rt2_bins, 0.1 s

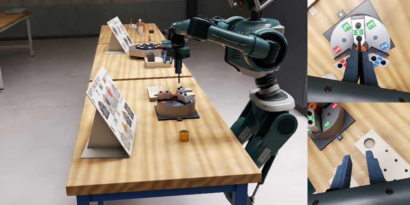R 402 -302 199, 31 55 -77, 86 -50 -1, 26. L 382 -55 204, 0 -1 -100, -67 75 0, 6. Base. Camera 671 1836 692, -8 -94 -32, -100 9 -2

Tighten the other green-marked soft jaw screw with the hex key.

0 128 128 128 128 128 128 195 128 128 128 128 128 173 255 128 128 128
